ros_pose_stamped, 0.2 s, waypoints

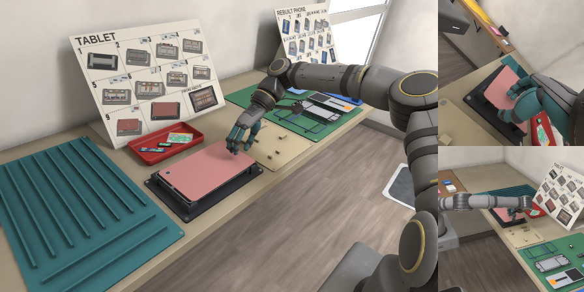R 491 -101 898, 1 24 -97, 1 97 24, 32, tips 13 17 104, 18 62 105, 4 62 105. Base. Camera 123 352 1303, 58 -59 -57, -69 -72 4
pose: {position: {x: 0.4906, y: -0.1013, z: 0.8979}, orientation: {x: 0.006, y: 0.992, z: 0.122, w: 0.002}}
gripper: {position: 0.0320}
thumb: {thumb_x: 0.0127, thumb_y: 0.0173, thumb_z: 0.1041}
index: {index_x: 0.0176, index_y: 0.0618, index_z: 0.1048}
middle: {middle_x: 0.0036, middle_y: 0.0620, middle_z: 0.1053}
base: {forward: 0.0000, left: 0.0000, turn_left: 0.000}

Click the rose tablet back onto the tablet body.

pose: {position: {x: 0.4906, y: -0.0985, z: 0.8899}, orientation: {x: 0.004, y: 0.992, z: 0.124, w: 0.000}}
gripper: {position: 0.0316}
thumb: {thumb_x: 0.0127, thumb_y: 0.0177, thumb_z: 0.1041}
middle: {middle_x: 0.0036, middle_y: 0.0619, middle_z: 0.1052}
base: {forward: -0.0002, left: 0.0009, turn_left: 0.000}
